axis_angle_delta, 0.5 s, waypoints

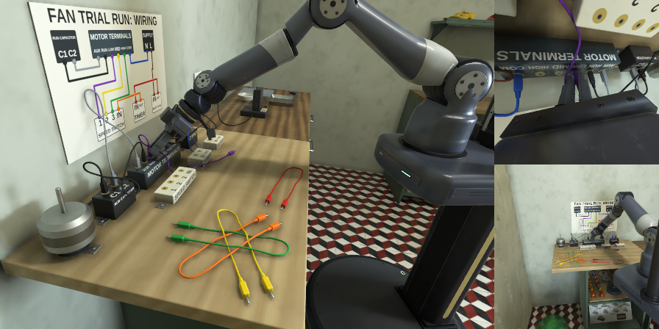R 807 -70 73, 67 15 -73, -21 98 0, 10. Base. Camera 649 650 388, -12 -89 -44, -99 10 6

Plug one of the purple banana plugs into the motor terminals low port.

position: 0.0 0.0 0.0; rotation: -0.18 -0.98 0.04 0.2; gripper: 2.5
base: 0.0 0.0 0.0
